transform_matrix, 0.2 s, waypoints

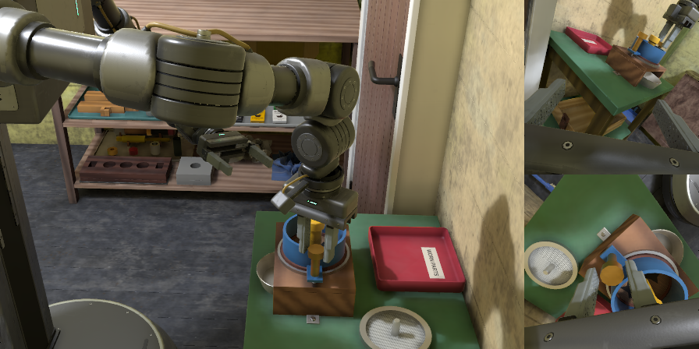R 581 -242 137, 0 0 -100, -86 51 0, 35. L 444 146 62, 67 -74 -9, -71 -67 22, 110. Camera 525 -1077 793, -3 85 -52, 100 4 0
right matrix: -0.505 -0.863 -0.001 0.581 -0.863 0.505 0.000 -0.242 0.000 0.001 -1.000 0.137; gripper: 0.035
left matrix: 0.223 -0.712 0.666 0.444 0.080 -0.667 -0.741 0.146 0.971 0.219 -0.092 0.062; gripper: 0.110

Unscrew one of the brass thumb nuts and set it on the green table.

right matrix: -0.886 -0.464 -0.001 0.580 -0.464 0.886 0.001 -0.242 0.000 0.001 -1.000 0.136
left matrix: 0.223 -0.712 0.666 0.443 0.080 -0.667 -0.741 0.145 0.971 0.219 -0.092 0.061
